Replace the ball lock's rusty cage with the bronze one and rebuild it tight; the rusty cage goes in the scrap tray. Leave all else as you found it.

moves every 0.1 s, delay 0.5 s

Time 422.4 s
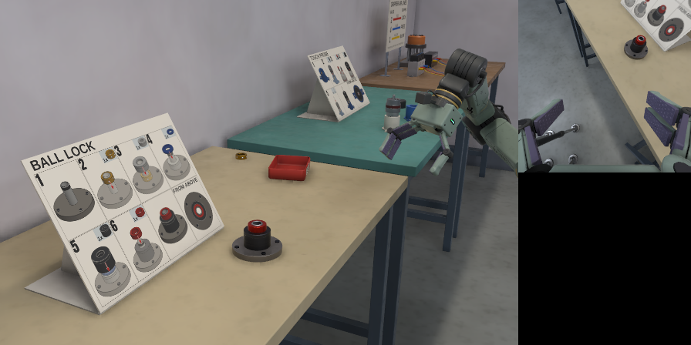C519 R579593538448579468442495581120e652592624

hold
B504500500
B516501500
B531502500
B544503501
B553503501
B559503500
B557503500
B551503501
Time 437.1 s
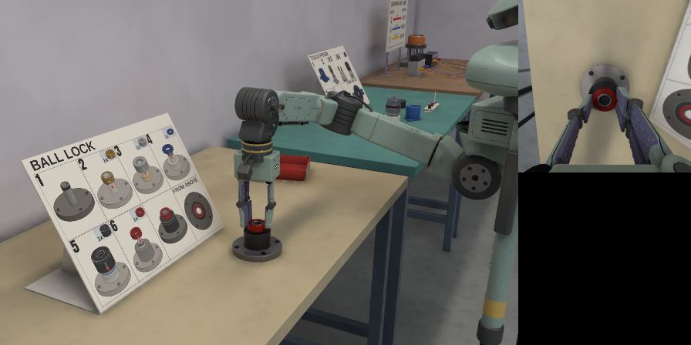C519 R498620528500600500403500524038e549580599

R499501500500444500500
R499501500500445500500
R499500500499443500500e500501501
R499500500499443500500e502495501
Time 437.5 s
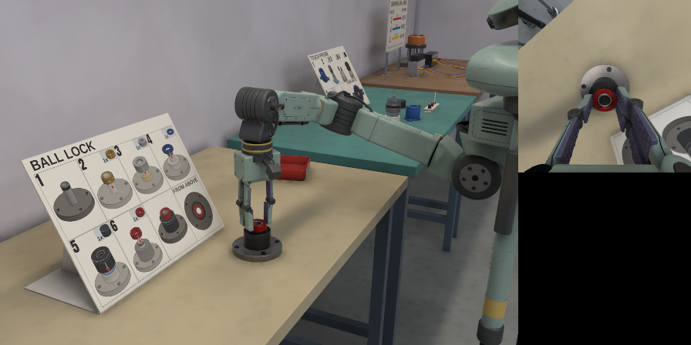C519 R498620528500600500417500444038e549580599

R499500500500444500500
R499500500500448500514
R499501500499468500508
R500501500499489500500
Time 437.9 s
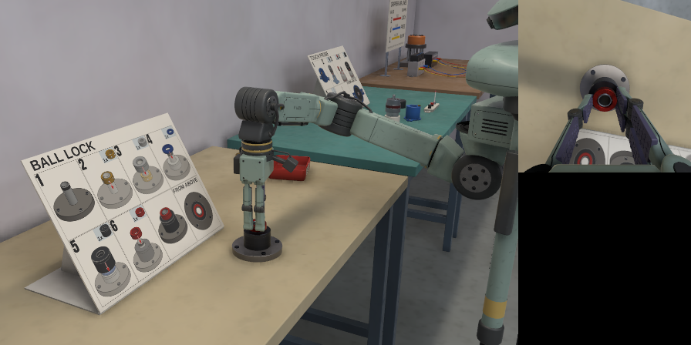C519 R498620528500600500484500401038e549581599

R500500500500498500500
R500499499500503501500
R500499499500523500500
R500500500500544500500
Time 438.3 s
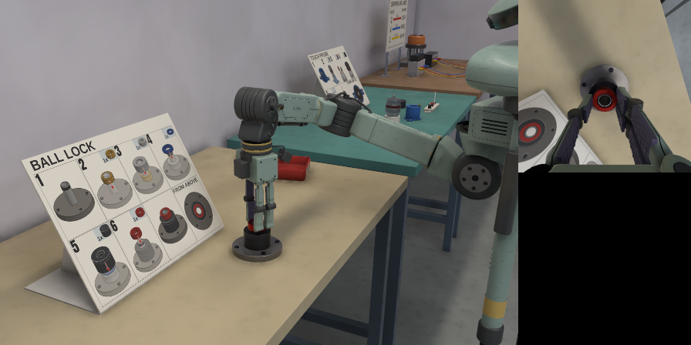C519 R498620528501600500562500421039e549581599

R500500500500553500500
R500500501500556500500
R500500500500557500500
R500500501500557500500
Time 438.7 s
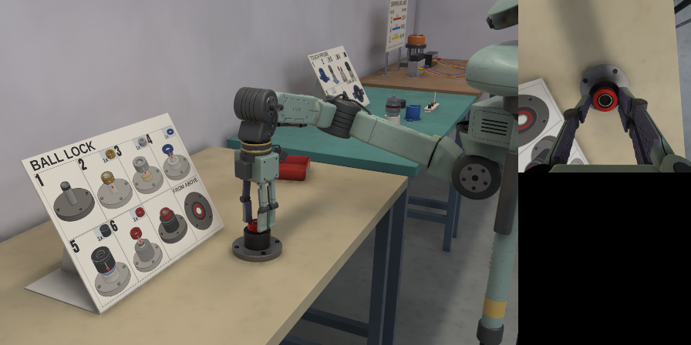C519 R498620528500600500568500427046e549582599

R500500500500556500500
R501500500500556500500
R500500500500556500500
R500500500500556500500
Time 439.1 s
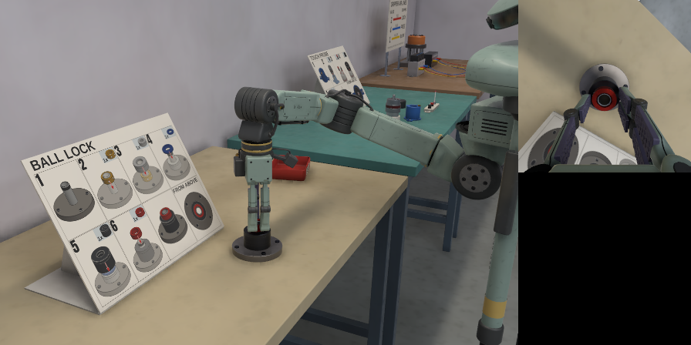C519 R498620528500600500504500400046e550578600

R500500500500557500500e502497500
R500500500500556500500
R500500500499555500500e499503501
R500499500500555500500e499502501
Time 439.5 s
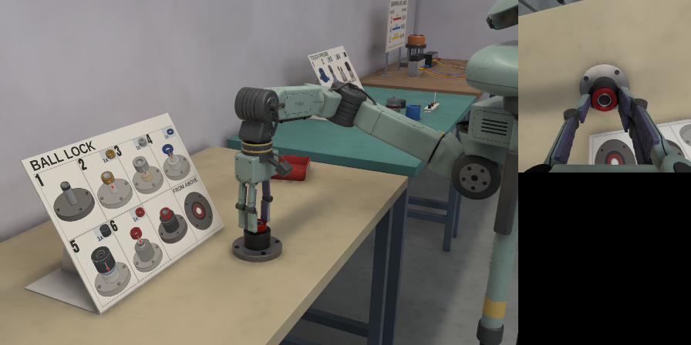C519 R498620528500600500429500430046e552573599

R500500500500556500500e500499500
R500500500500557500500e499502500
R500500500500557500500
R500500500500556500500e500500500
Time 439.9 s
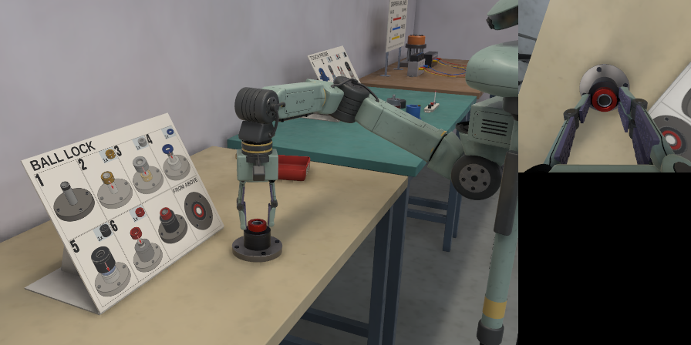C519 R498621528500600500400500505046e553570599

R500500500500556500500e499501500
R500500500500556500500
R500500500500556500500e500501500
R500500500500556500500
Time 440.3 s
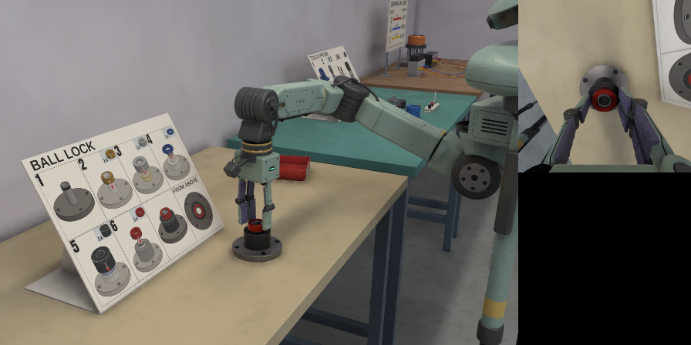C519 R498620528500600500435500576046e553571599

R500501500500556500500e500499499
R500499500501556500500e499502500
R500500500500555500500
R500500500500557500500e502495499
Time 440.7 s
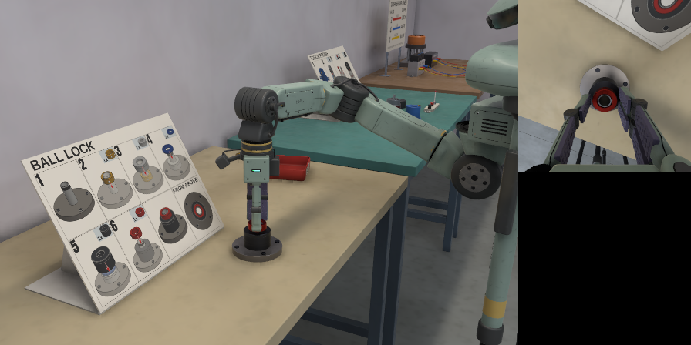C519 R498621528500600500512500599046e553570599

R500500500500556500500e500501500
R500500500500552500484
R500500500500534500500
R500499500500515500500
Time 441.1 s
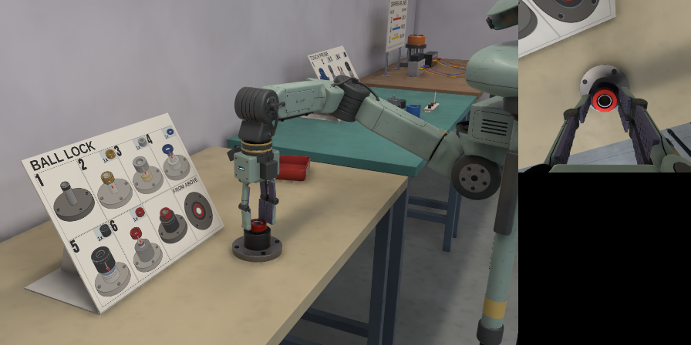C519 R498620528500600500581500559046e553570599

hold
hold
hold
hold
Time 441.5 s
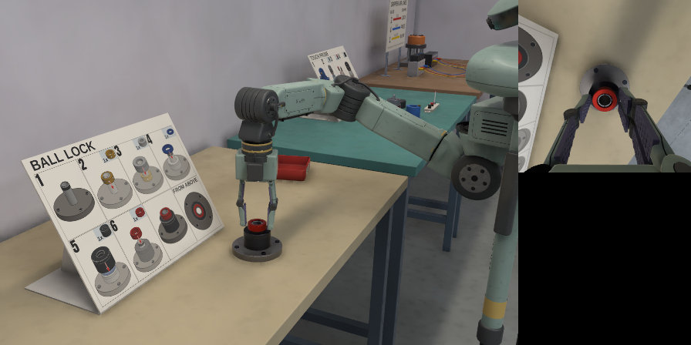C519 R498621528500600500598500482046e553569599

R500501500500477500500e496509502
R500500500500454500500
R500500500500445500500
R500500500500445500500
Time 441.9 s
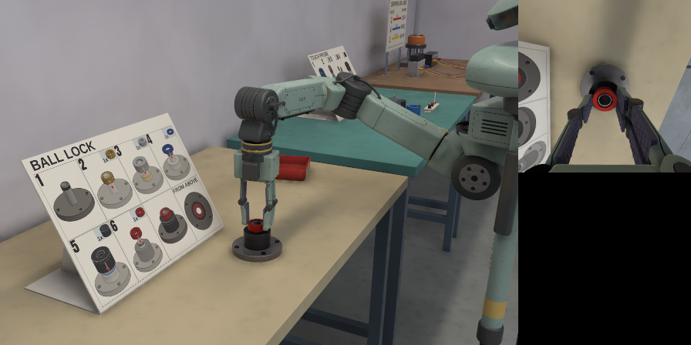C519 R498620528500600500595500469038e554568598

R500500500500444500500
R500500501500444500500
R500500501500444500500
R499500501500444500500e495514500
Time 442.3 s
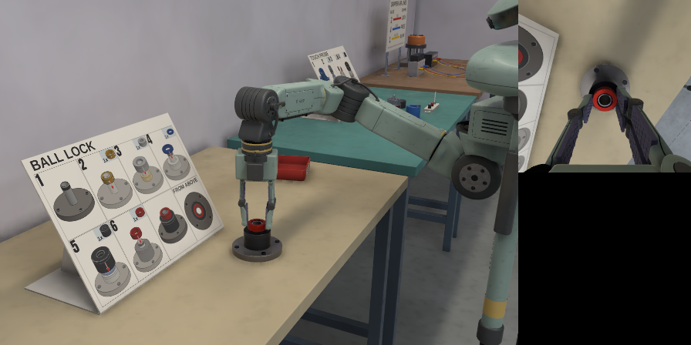C519 R498620528500600500600500502038e553571599

R499500500500444500500
R499500500500444500500
R499500501500444500500e501497500
R499500501500444500500
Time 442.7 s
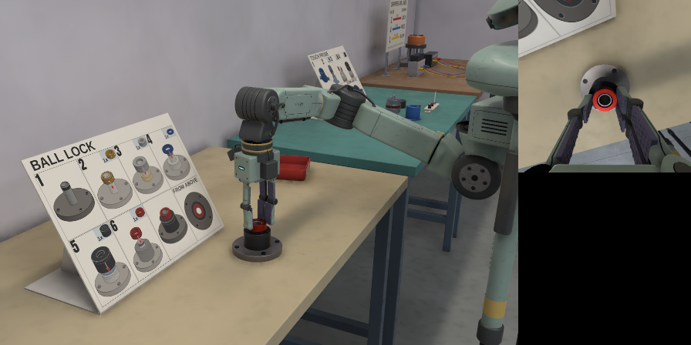C519 R498620528500600500567500574038e551576599

R499500501500443500500
R499500500500444500500e501500501
R499500500500444500500e502494500
R499500500500444500500
